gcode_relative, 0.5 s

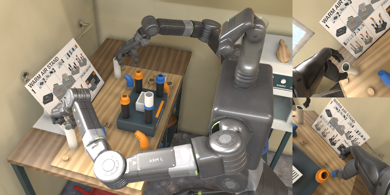R 523 -306 223, -1 1 -100, 97 25 -1, 44, tips 15 17 124, 24 76 125, 7 77 125, -10 40 66, -21 39 59. L 646 86 156, 0 0 -100, -98 19 0, 44, tips 15 -18 125, 24 -77 125, 7 -76 126, -10 -40 66, -22 -39 59. Base. Camera 90 770 1009, 23 -72 -65, -95 -31 0

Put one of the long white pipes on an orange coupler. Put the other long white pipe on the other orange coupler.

T1 G91 G1 X70.4 Y-84.1 Z-29.3 A-0.2 B-0.1 C-11.7 S44.4
T2 G91 G1 X0.0 Y0.0 Z0.0 A0.0 B0.0 C0.0 S44.4
